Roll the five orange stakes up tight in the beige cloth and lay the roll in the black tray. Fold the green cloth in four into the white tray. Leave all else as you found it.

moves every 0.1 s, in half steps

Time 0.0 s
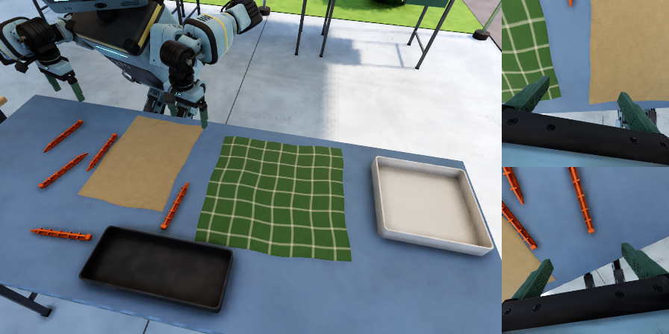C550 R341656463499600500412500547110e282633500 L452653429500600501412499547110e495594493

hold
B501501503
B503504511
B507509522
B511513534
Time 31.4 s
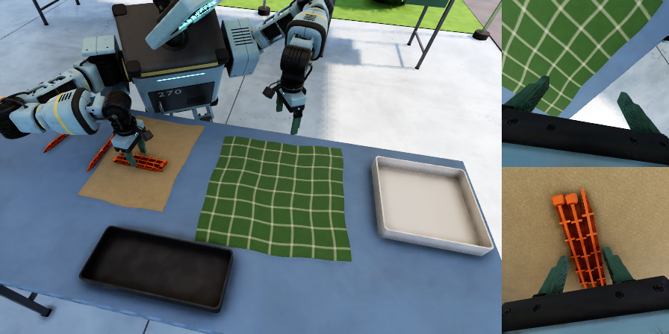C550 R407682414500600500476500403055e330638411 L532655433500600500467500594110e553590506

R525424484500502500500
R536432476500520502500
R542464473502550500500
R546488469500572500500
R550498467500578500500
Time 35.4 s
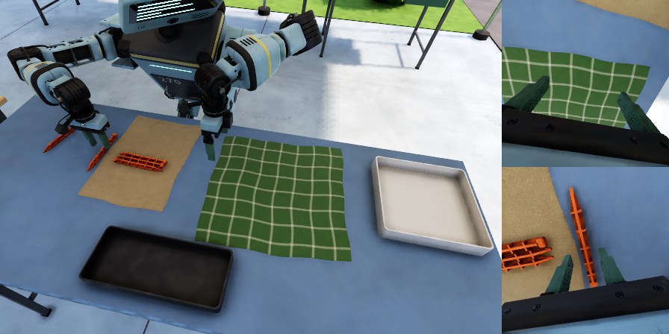C550 R371683427500600500402500521041e312633476 L478655404500600500524500597110e536590452

R498540496
R500522498
hold
R500500500
hold
R500500500500500500468
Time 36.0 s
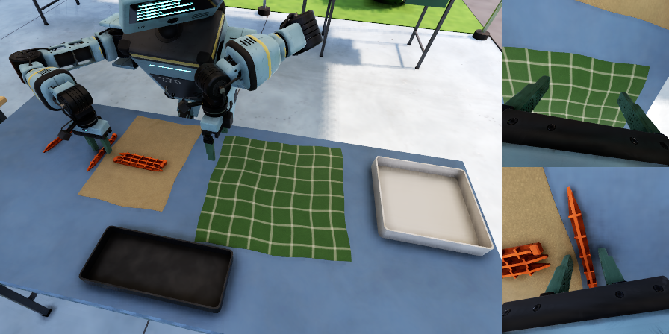C550 R371687426500600500402500521040e311636476 L478655404500600500524500597110e536590452

R500502500
hold
R500502500
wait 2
R500498500
R504472500e504478498
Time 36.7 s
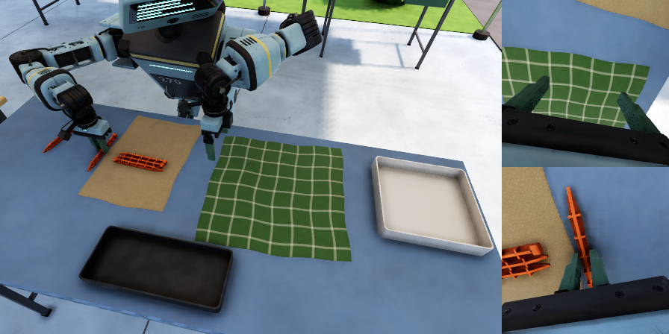C550 R371688426500600500402500521016e311636476 L478655404500600500524500597110e536590452

R510442497500498500500
R527426488500490500500
R543428483500478500500
R549452479500452502500
R550480477500428500500
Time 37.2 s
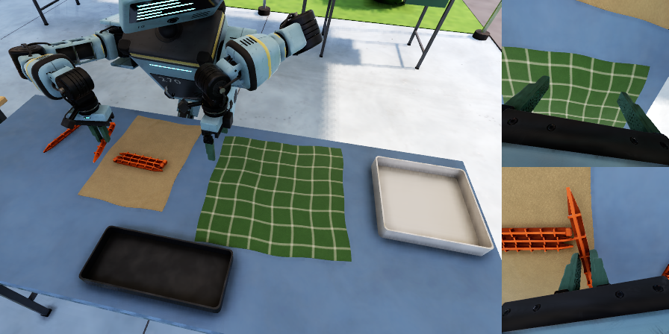C550 R380671422500600500400500495016e319628470 L478655404500600500524500597110e536590452

R554496476500418500500e546498467
R558498476500416500500e548498467
R560496474498414500500e554500466
R560496474498416500500e552502469
R560498474500416500500e556500470
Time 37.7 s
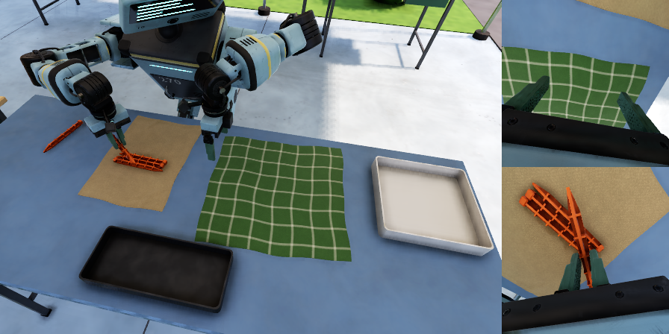C550 R394670416500600500428500431016e333628461 L478655404500600500524500597110e536591452

R558502474500418500500e556500474
R550516477498428500500
R539532483498444500500
R521546491500468500500
R506554496
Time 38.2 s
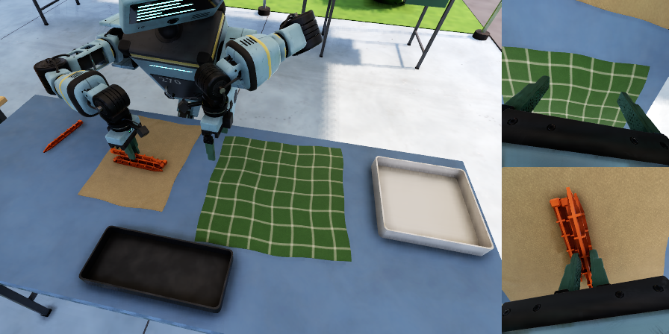C550 R406678411499600500477500403016e344632456 L478655404500600500524500597110e536591452

R500546500
R498530500
R500514500
R500506500
hold
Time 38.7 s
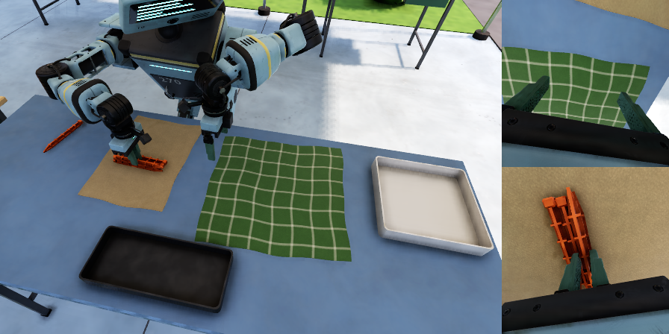C550 R406684411500600500477500403016e343636456 L478655404500600500524500597110e536591453

hold
hold
hold
R500500500500500500510
R500500500500500500507
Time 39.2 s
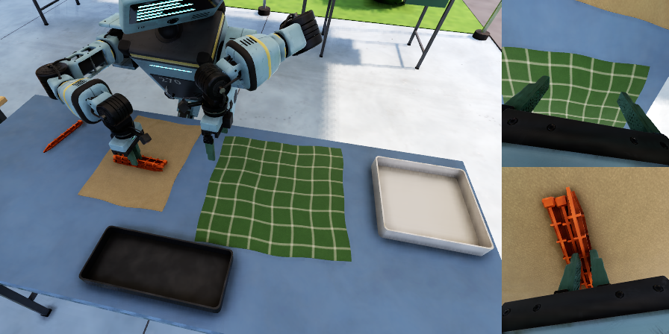C550 R406684411500600500477500403024e343636456 L478655404500600500524500597110e536591452

hold
hold
R498486502
R492462505
R471444516e469468516
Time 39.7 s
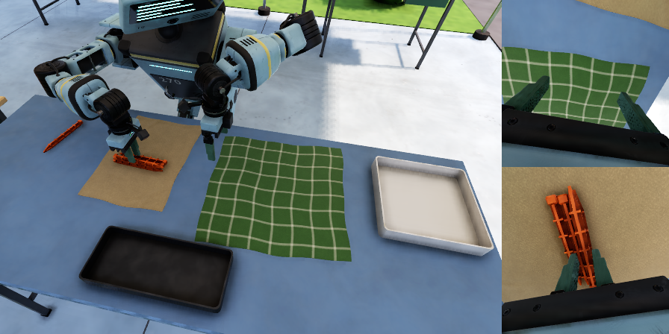C550 R404679412500600500477500403023e343634456 L478655404500600500524500597110e536591452

R440442532500502500500e442464528
R415454544500524500500
R409476548500556500500
R404494550500578500500
R398500553502584500500
